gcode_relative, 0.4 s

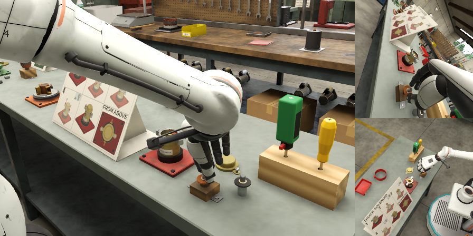R 503 -37 65, 22 -7 -97, 71 69 11, 21, tips 22 45 176, 29 88 178, 5 88 178, -18 88 173, -40 91 155. Base. Camera -64 -349 499, 75 51 -42, 55 -84 -4

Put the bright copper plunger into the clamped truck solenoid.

G91 G1 X0.9 Y0.4 Z-0.4 A0.0 B0.0 C0.0 S14.4
M100 (thumb) 0.5 4.6 -0.1
M100 (index) 0.2 -6.8 -1.3
M100 (middle) 0.0 -3.5 0.1
M100 (ring) 0.0 -5.2 -0.1
M100 (little) 0.9 -6.1 0.0
